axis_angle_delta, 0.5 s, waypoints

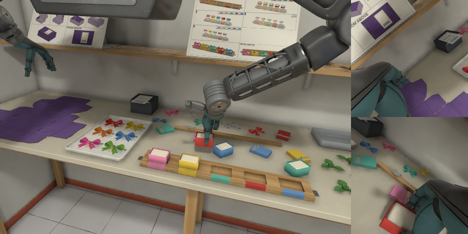R 220 -228 78, 0 0 -100, 98 17 0, 41, tips 15 18 125, 24 74 126, 6 74 125, -10 40 61. L 145 475 249, 1 -1 -100, -100 2 -1, 96, tips 15 12 123, 21 -106 124, 4 -106 125, -13 -107 122. Base. Camera -491 -363 476, 85 32 -41, 37 -93 5

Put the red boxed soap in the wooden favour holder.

right position: -5.2 -11.2 -0.2; rotation: -0.02 0.00 -1.00 2.0; gripper: 2.6; thumb: 0.1 1.8 -0.3; index: -0.1 -0.9 -0.1; middle: 0.0 -0.9 -0.2; ring: 0.0 0.1 -0.4
left position: 0.0 0.0 0.0
base: 0.0 0.0 0.0
